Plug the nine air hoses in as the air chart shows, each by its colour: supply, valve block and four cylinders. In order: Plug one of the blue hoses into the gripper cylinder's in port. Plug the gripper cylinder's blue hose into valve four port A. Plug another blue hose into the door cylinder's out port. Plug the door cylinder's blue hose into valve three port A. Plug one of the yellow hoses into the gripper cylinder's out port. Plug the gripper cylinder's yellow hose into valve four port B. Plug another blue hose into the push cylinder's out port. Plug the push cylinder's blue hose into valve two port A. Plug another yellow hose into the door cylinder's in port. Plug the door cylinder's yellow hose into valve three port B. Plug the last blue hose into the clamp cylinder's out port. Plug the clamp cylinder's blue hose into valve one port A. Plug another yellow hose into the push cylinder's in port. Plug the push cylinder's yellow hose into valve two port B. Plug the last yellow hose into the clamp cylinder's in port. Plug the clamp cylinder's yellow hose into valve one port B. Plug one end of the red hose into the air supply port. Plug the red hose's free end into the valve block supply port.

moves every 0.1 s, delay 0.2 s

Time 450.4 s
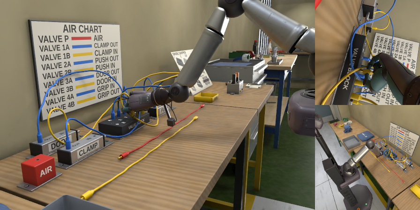C514 R473573522458545579410490458003t517534607i519557608m506545562r490543556l478542551e565474496

R501502501
R501503500
R502504500
R502505501
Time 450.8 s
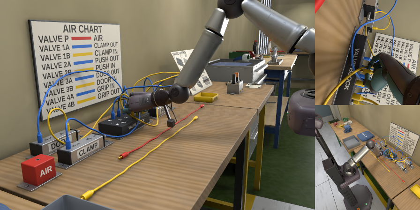C514 R473574522458545579410490458003t517534607i519558608m506545562r490543556l478542551e565474496

R503505501t502511495i501489494
R501499500t503512494i502488493
R502498500t503513493i503487492
hold
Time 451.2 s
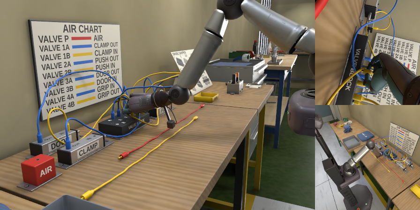C514 R473575522458545579410489458003t516534606i518557608m506545562r490543555l478542551e565475496

hold
Ri503488493
hold
R502498501t502510495i502490495
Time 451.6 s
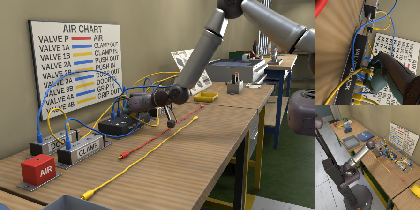C514 R473574522458545579410490458002t516534606i518557608m506545562r490543555l478542551e565475496

R502496501t502509496i502491496
R503494501
hold
R502497501
hold
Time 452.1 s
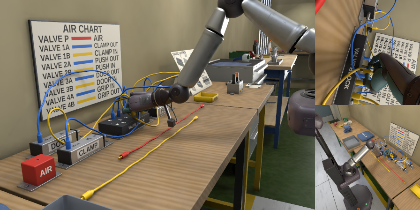C514 R474573522458545579410490458003t516534607i519557608m506545562r490543556l478542551e565474496

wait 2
R499498501
R497496501
R496497502
R498499501
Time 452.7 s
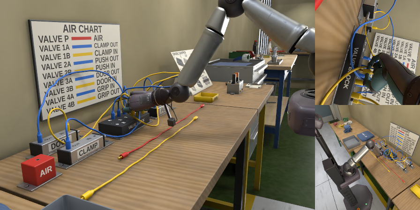C514 R474573522458545579410490458003t516533607i519557608m506545562r490543555l478542551e566473496

R500502501
R501503500499500500500
R501503500
R501503500
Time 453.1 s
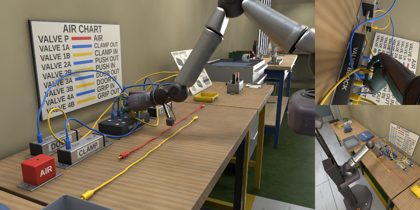C514 R473573523458545579410490458003t516533607i519557608m506545562r490543555l478542551e565474495

R501503500
R501503500
R502504500t502511494i501489494
R501499500t503514493i502487492
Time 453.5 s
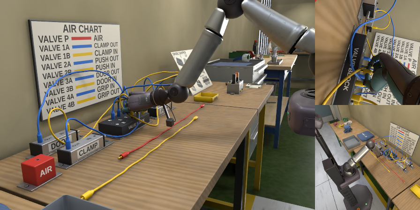C514 R472573522458545579410489458003t516534607i519557608m506545562r490543555l478542551e565474496

R500499501
R500499501
hold
hold
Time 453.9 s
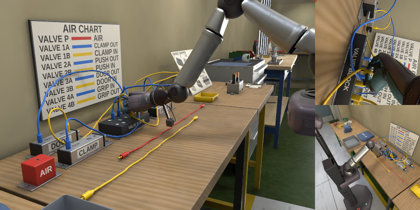C514 R472574523458546578410489458002t516534606i518557608m506545562r490543555l478542551e565474496

hold
R501497500t504516492i503486492
R502495500t504517491i504484491
R503494500t503516491i503485491
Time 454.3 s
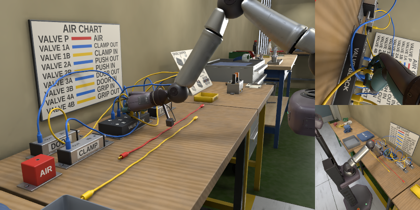C514 R472573523458546578410489458002t516534606i518557608m506545562r490543555l478542551e565474496

R504494500t502512494i502489494
Rt502509496i501492496
Ri502492496
R501498501
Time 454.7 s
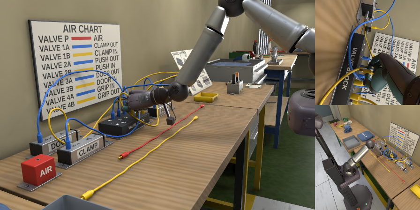C514 R473572522458546578410489458002t516534607i518557608m506545562r490543555l478542551e566473495

hold
hold
R502499500
R503500498
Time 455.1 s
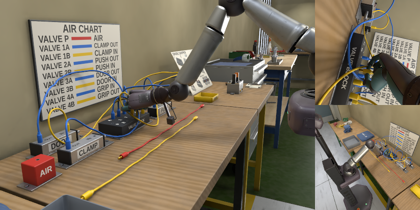C514 R473572522458546578410489458003t516534607i520557608m506545562r490543555l478542551e566473495

R504500496501500500500
R505501496
R504502497
R503504498
R501504499
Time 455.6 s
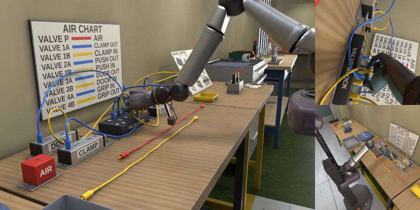C514 R474572521458545579410490458003t516534607i520557608m506545562r490543556l478542551e566472495

R501503500
R501502500
R501502500
R501503500
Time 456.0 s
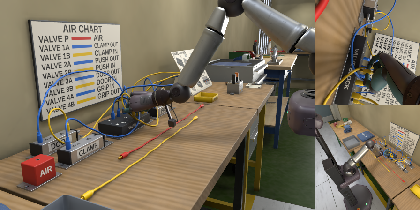C514 R474573521458545579410490458003t516534607i520557608m506545562r490543556l478542551e565473495

R501504500i501490495
R501505501t503511494i501489494
R501499500t503514493i501486492
R502499499
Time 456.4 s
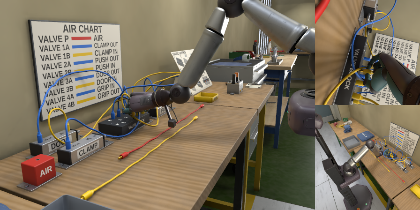C514 R474573521458545579410490458003t515534606i520557608m506545562r490543556l478542551e565474495

hold
hold
hold
hold
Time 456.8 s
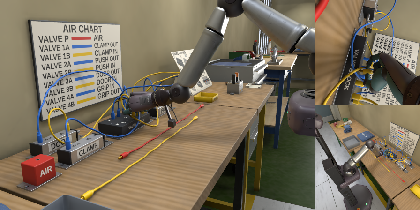C514 R474573521458545579410490458002t515534606i522556608m506545562r490543556l478542551e565473494

Rt504516492i499486492
Rt504517490i499485490
Rt504517491
Rt504512494i502489494
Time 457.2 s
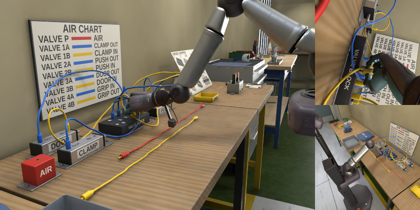C514 R474573521458545579410490458002t515534607i521556608m506545562r490543556l478542551e565473494

Rt503509496i501492496
R502498501t503510495i499490495
R503496502t503512494i497489494
R502494503i500488493
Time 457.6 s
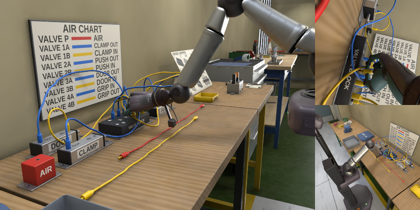C514 R474573521458545579410490458002t516534607i524556608m506545562r490543556l478542551e565473494

R502493502t503509496i501491495
hold
R501497501
hold
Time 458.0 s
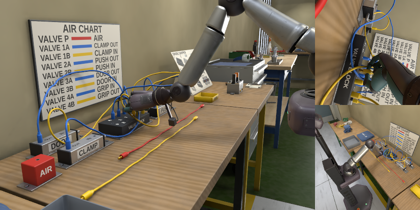C514 R475572521458545579410490458003t516534607i519557609m506545562r490543556l478542551e566472494

hold
hold
hold
hold
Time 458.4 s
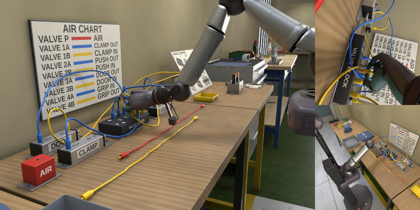C514 R475572522458545579410490458003t516533607i519557609m506545562r490543556l478542551e566472494

hold
hold
hold
hold
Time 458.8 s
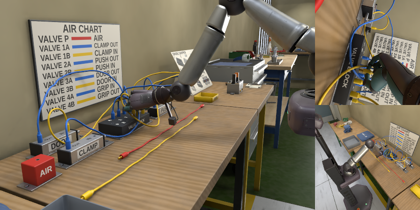C514 R475572522458545579410490458003t516533607i519557609m506545562r490543556l478542551e566472494

hold
hold
hold
hold
